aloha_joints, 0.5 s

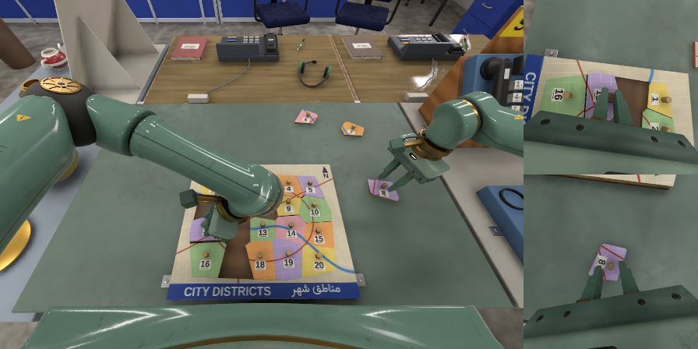R joints 80 69 -87 106 -117 89 -101, 438 -340 38, -6 16 -98, 94 35 0, 29. L joints 92 11 -112 118 132 -136 66, 329 127 42, 7 57 -82, 99 -11 0, 11. Torso joints 278. Base. Head 0 57. Camera 161 0 500, 54 0 -84, 0 -100 0
[1.614, 0.185, -1.960, 2.058, 2.299, -2.375, 1.154, 0.10, 1.403, 1.209, -1.517, 1.855, -2.047, 1.549, -1.758, 0.26, 0.278, 0.000, 0.000, 0.000, -0.001, 0.995]

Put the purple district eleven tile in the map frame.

[1.590, 0.192, -1.972, 2.061, 2.267, -2.368, 1.156, 0.26, 1.378, 1.196, -1.523, 1.837, -2.051, 1.517, -1.751, 0.00, 0.278, 0.000, 0.000, 0.000, -0.002, 0.995]
